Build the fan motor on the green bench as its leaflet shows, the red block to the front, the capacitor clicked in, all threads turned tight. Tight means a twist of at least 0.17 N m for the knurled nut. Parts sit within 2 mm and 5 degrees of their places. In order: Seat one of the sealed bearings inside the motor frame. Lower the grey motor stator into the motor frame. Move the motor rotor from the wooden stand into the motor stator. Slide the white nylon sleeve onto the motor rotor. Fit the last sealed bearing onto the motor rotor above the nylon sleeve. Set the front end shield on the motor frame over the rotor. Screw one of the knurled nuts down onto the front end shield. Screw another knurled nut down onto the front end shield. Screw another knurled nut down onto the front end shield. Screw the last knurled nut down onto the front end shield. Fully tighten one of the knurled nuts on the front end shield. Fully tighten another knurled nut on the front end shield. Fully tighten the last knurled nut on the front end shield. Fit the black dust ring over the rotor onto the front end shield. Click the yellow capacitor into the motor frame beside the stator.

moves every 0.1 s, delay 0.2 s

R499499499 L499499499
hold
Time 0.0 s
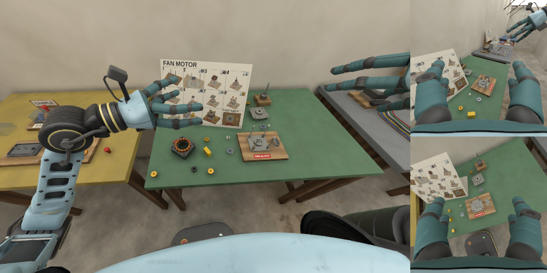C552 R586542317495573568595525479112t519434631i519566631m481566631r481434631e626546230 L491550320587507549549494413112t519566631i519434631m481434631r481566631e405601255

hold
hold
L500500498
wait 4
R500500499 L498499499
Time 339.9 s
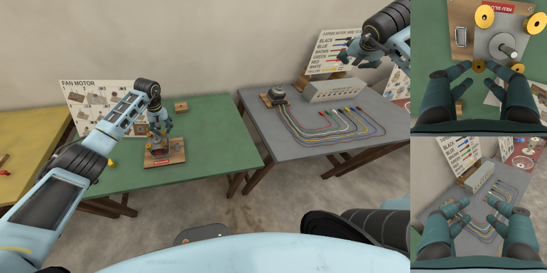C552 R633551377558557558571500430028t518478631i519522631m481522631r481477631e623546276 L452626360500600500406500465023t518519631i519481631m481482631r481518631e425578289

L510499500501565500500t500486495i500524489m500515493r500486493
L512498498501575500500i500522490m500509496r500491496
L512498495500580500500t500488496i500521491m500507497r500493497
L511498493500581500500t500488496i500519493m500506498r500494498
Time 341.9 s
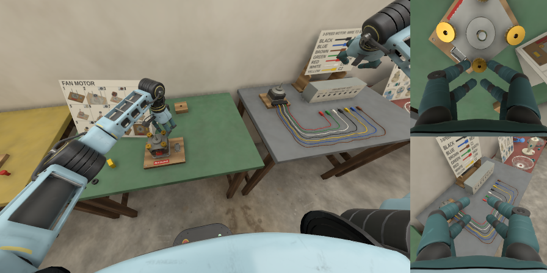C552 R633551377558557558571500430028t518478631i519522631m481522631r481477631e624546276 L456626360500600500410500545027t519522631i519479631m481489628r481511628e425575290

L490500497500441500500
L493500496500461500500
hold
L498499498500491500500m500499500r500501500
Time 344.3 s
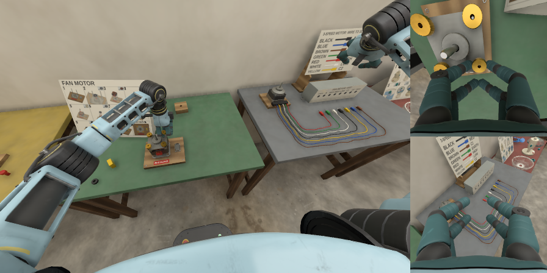C552 R633551377558557558571500430028t518478631i519522631m481522631r481477631e624546276 L458626355500600500509500600020t519519631i519483631m481493628r481507628e420574288

L498500509500434500500t500503500i500496500m500497500r500503500
L494499510500424500500t500502500i500497500m500497500r500503500
L492499509500420500500t500501500m500495501r500505501
L489499508500419500500t500499500m500491502r500509502
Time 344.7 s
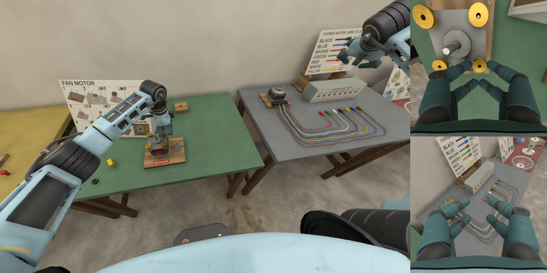C552 R633551377558557558571500430028t518478631i519522631m481522631r481477631e623546276 L458626357500600500476500597025t519521631i519481631m481492627r481508627e422575289

L488500505500418500500m500491503r500510503e509506500
L487500503501418500500i500499500m500492502
L487500500501419500500t500496500i500504500m500498502r500502502
L487500498500425500500t500498499i500504499m500502500r500498500
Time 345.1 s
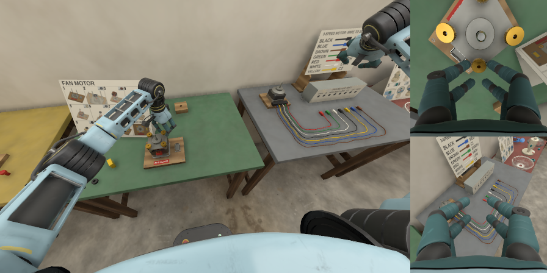C552 R633551377558557558571500430028t518478631i519522631m481522631r481477631e623546276 L456626360500600500411500545027t519522631i519479631m481484629r481516629e425575290

L489499496500437500500t500488496i500520493m500519493r500481493
L495499497500472500500t500496499i500506499m500505499r500494499
L501499499500510500500t500486495i500521491m500518492r500482492
L506499501500544500500t500477489i500534480m500523485r500476485
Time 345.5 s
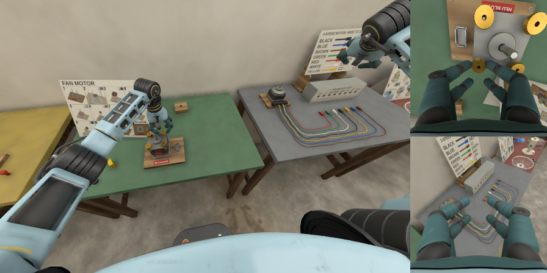C552 R633551377558557558571500430028t518478631i519522631m481522631r481477631e623546276 L452626360500600500406500465021t519519630i519482630m481485629r481515630e425578288

L509499500500565500500t500478490i500533481m500522486r500477486
L511499498500575500500t500480492i500530485m500517491r500483491
L512499495500580500500t499483493i500527487m500514493r500486492
L511499493500581500500t499484494i500525489m500512494r500488494
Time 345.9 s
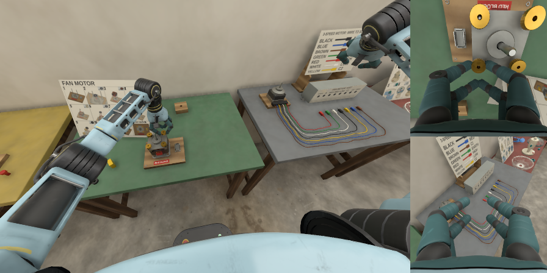C552 R633551377558557558571500430028t518478631i519522631m481522631r481477631e624546276 L454626360500600500400500501018t519517630i519483630m481495626r481505626e425576289

L510499490500582500500t499485495i500522490m500510495r500490495
L508499488500582500500t500487496i500520492m500508497r500492497e494499498
L506499487500581499500t500488496i500518493m500506497r500494497
L503499487500576499500t500489496i500516494m500505498r500495498
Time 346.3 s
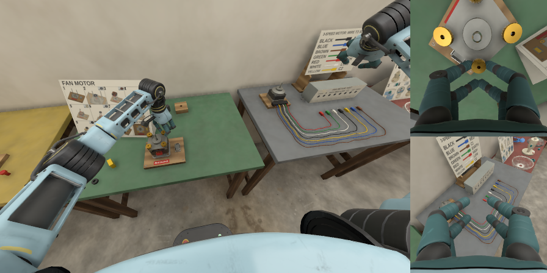C552 R633551377558557558571500430028t518478631i519522631m481522631r481477631e624546276 L457626359499600500436500577019t518518630i519483630m481494627r481506627e424575289

L501499488500563499500t500492498i500511497m500503499r500497499
L501499493500528500500t500497500i500504499m500501500r500499500
L500499499500490500500t500501500i500499500m500499500r500501500
L500499505500456500500t500503500i500497500m500497500r500503500
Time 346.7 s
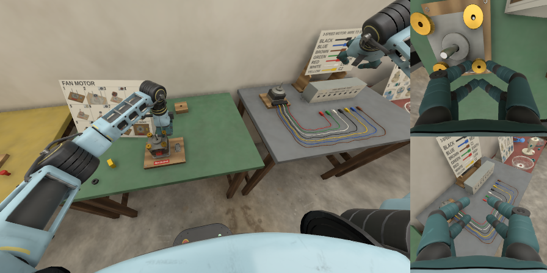C552 R633551377558557558571500430028t518478631i519522631m481522631r481477631e624546276 L458626356500600500502500600019t519518630i519483630m481494627r481506627e421575288

L498500509500435500500i500497500m500497500r500503500
L495500510500424500500
L492500509500419500500i500500499m500497500r500503500
L489500508500418500500i500499500m500493501r500507501
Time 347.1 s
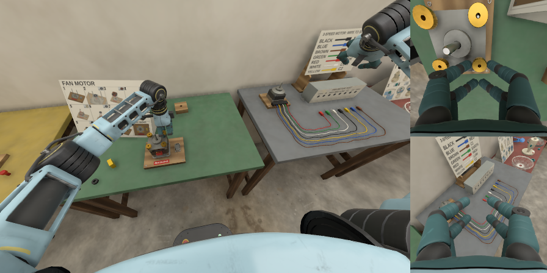C552 R633551377558557558571500430028t518478631i519522631m481522631r481477631e623546276 L458626357500600500476500597025t519521631i519480631m481491627r481509628e422575289

L488500505500418500500m500492502r500509502e509506500
L487499503500418500500m500491503r500509503
L487499500500419500500t500496500i500503501m500497503r500503503
L487500498500425500500t500493498i500511497m500508498r500492498
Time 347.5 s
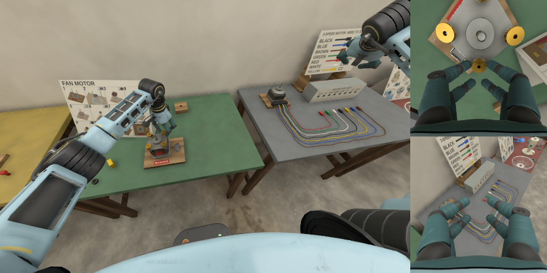C552 R633551377558557558571500430028t518478631i519522631m481522631r481477631e623546276 L455626360500600500406500535026t519522631i519479631m481485629r481516629e426576289

L489500496501437500500t500496500i500503500m500501501r500499501
L495500497500472500500t500492497i500514495m500512495r500487495
L500499499500510500500t500484494i500525489m500520490r500479490
L506500500500544500500t500482492i500529485m500524487r500476487
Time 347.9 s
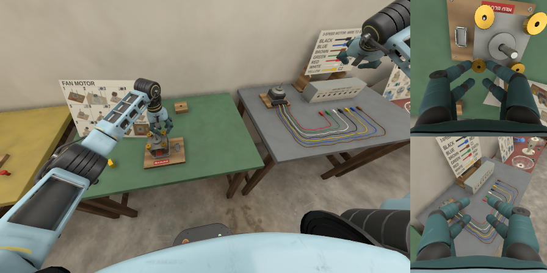C552 R633551377558557558571500430028t518478631i519522631m481522631r481477631e623546276 L452626360500600500406500465021t519519630i519482631m481486629r481514630e425578288

L509499500500565500500t500485494i500525488m500514493r500486493
L511499498500575500500t500486495i500523490m500510495r500490495
L512499496500580500500t500488496i500520492m500508497r500492497
L511499493501581500500t500489497i500518493m500506498r500494498
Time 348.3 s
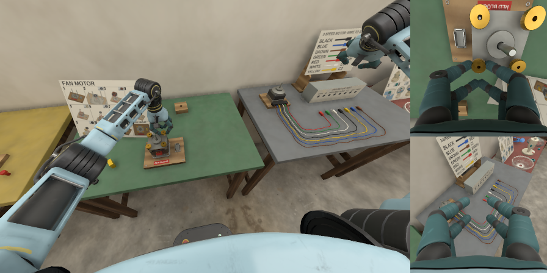C552 R633551377558557558571500430028t518478631i519522631m481522631r481477631e623546276 L454626360500600500400500501019t519517630i519483630m481494626r481505626e425576289

L510499490500582500500t500490497i500516494m500505499r500496498e496499499
L508499488500582500500t500491497i500514495m500503499r500497499
L506499487500581500500t500493498i500511497m500501500r500499500
L503499487500576499500t500494499i500508498m500498501r500502501
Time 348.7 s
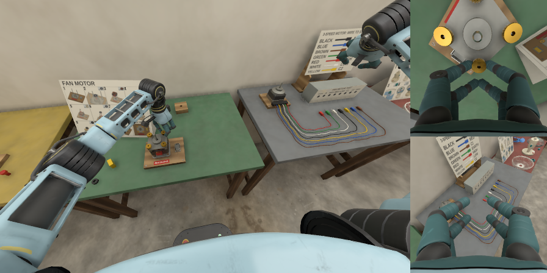C552 R633551377558557558571500430028t518478631i519522631m481522631r481477631e624546276 L457626359500600500428500569019t519518631i519483630m481494627r481506627e424575289

L501499488500563499500t500496499i500506499
L500499494499528499500t500498500i500502499m500500499r500500499
L500500500499490500500t500501499i500499499m500500499r500500499
L500500505500456500500t500503500i500497500m500498500r500502500
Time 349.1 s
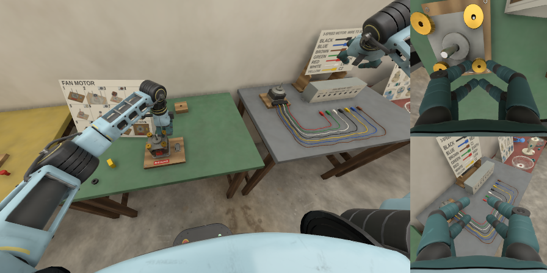C552 R633551377558557558571500430028t518478631i519522631m481522631r481477631e624546276 L458625356500600500502500600020t519519631i519483631m481492628r481508628e421574288

L498500508500435500500t500503499i500497499m500497500r500503500
L494500510500424500500i500497500
L491500509500420500500i500499500r500502500
L489499508500419500500t500499500i500499500m500492502r500508502e511503502
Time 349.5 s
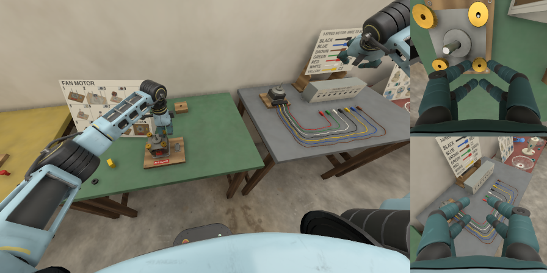C552 R633551377558557558571500430028t518478631i519522631m481522631r481477631e623546276 L458626357500600500466500594026t519522631i519480631m481491628r481509628e423575289

L488499505500418500500t499499501m500490503r500510503e509506500
L488499503500418500500t499500501m500490503r500510503
L487500500500419501500
L488500498500428501500m500496501r500504501
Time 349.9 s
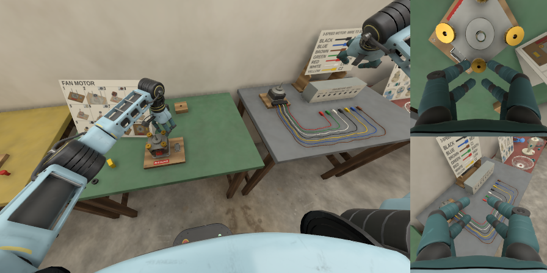C552 R633551377558557558571500430028t518478631i519522631m481522631r481477631e623546276 L456626360500600500411500545027t519522630i519479631m481485629r481515629e425575290

L490500497500441501500
L493500496500461500500
Li500499501
L498499498501491500500
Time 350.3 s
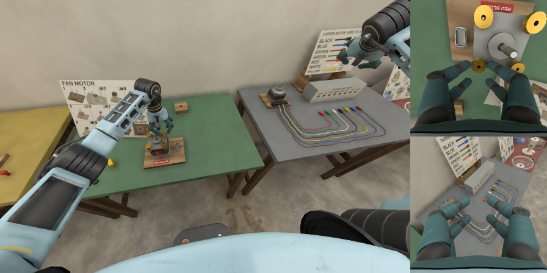C552 R633551377558557558571500430028t518478631i519522631m481522631r481477631e623546276 L452626360500600499408500462028t518522631i519478631m481479631r481521631e425578288

Lt501500500
hold
hold
L499500497500501500500t501496500i500505500m500504500r500496500
